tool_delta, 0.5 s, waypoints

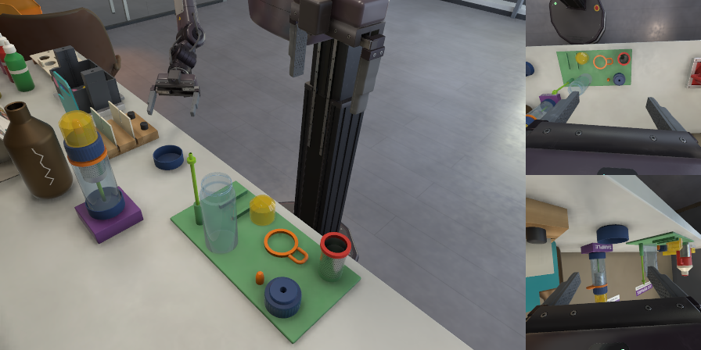R -251 549 921, -5 34 -94, 100 0 -5, 110. L 86 232 461, -1 100 1, 58 1 -81, 110. Base. Camera 1454, 1 65 76, 100 -1 0

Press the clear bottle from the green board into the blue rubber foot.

R500501500 L503513516513494492500 B500500500
